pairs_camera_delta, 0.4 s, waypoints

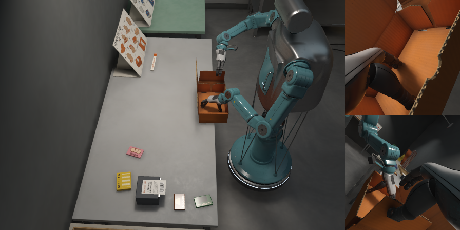R 285 -254 1942, -11 93 34, -22 31 -93, 60, tips 16 9 124, 21 84 125, 5 84 125. L 244 -36 1966, -1 65 76, 88 37 -31, 96, tips 15 12 123, 21 -106 124, 4 -107 125. Base. Camera 1485, -2 -65 -76

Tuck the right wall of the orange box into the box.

R: position x=-6 y=-32 z=+53 rotation rx=-0.1 ry=+0.2 rz=-0.2 grip=-1 thumb thumb_x=+0 thumb_y=+2 thumb_z=+0 index index_x=+0 index_y=+0 index_z=+0 middle middle_x=+0 middle_y=-1 middle_z=+0 | L: position x=+7 y=+15 z=+9 rotation rx=-2.0 ry=+2.7 rz=-2.6 grip=-6 thumb thumb_x=-1 thumb_y=+4 thumb_z=-2 index index_x=+0 index_y=+0 index_z=+0 middle middle_x=-1 middle_y=+15 middle_z=+3 | base forward=+0 left=+0 turn_left=+0.0
